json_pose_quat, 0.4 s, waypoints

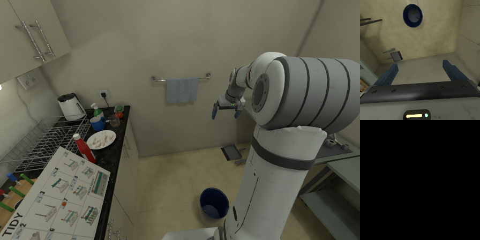R 562 -132 1224, 23 0 -97, 0 100 0, 110. Base. Camera 10 143 1634, 79 -6 -61, -8 -100 0
{"arm": {"position": [0.562, -0.132, 1.224], "rotation": [0.114, -0.001, 0.993, 0.001], "gripper": 0.110}, "base": [0.000, 0.000, 0.000]}

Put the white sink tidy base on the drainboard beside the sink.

{"arm": {"position": [0.563, -0.131, 1.224]}, "base": [0.024, -0.002, 0.161]}
